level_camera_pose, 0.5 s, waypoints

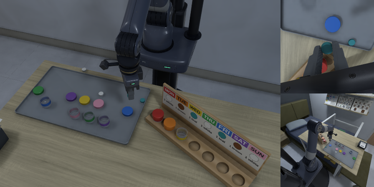R -47 737 675, -1 100 0, -22 0 98, 21. Base. Camera 871, -1 74 68, 100 1 0
R488684419499600500478500598021 B500500500

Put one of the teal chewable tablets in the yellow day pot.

R530690393500600500478500598018
